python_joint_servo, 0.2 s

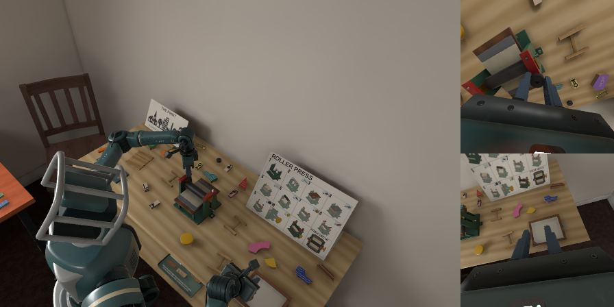R joints 90 80 -67 128 -96 69 30, 452 -274 271, 65 25 -72, 36 -93 -1, 30. L joints 82 60 -69 98 -92 104 -160, 465 330 162, 0 -1 -100, 28 96 -1, 26. Torso joints 359. Base. Camera 125 -671 1298, 35 63 -69, 90 -44 5
right.servo_j([1.578, 1.401, -1.170, 2.234, -1.679, 1.205, 0.522])
right.gripper.move(0.030)
left.servo_j([1.426, 1.050, -1.201, 1.704, -1.602, 1.816, -2.790])
left.gripper.move(0.026)
torso.move(0.359)
base.move(0.000, 0.000, 0.000)

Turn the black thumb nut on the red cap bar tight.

left.servo_j([1.427, 1.051, -1.199, 1.705, -1.604, 1.813, -2.798])
left.gripper.move(0.022)
